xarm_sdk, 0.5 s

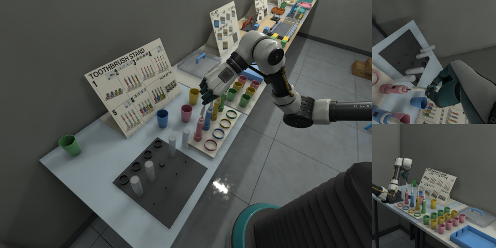R 584 -332 241, 37 -21 -90, 52 85 1, 0, tips 21 36 124, 16 55 125, 6 45 63, -10 43 56, -22 42 50. Base. Camera 659 130 643, -2 -65 -76, -100 -6 8
arm.set_servo_cartesian([583.9, -331.6, 241.4, 179.1, 25.4, 148.2])
arm.set_gripper_position(0)
arm.move_thumb(20.6, 35.8, 123.6)
arm.move_index(16.2, 54.8, 125.3)
arm.move_middle(6.5, 44.6, 63.1)
arm.move_ring(-9.9, 42.7, 55.7)
arm.move_little(-21.9, 42.1, 50.5)
base.move(0.0, 0.0, 0.0)

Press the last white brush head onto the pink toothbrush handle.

arm.set_servo_cartesian([586.2, -333.9, 240.3, 182.9, 22.1, 149.7])
arm.set_gripper_position(5)
arm.move_thumb(17.5, 62.8, 110.6)
arm.move_index(22.2, 25.8, 109.3)
arm.move_ring(-10.0, 43.0, 55.6)
arm.move_little(-21.4, 41.6, 50.7)
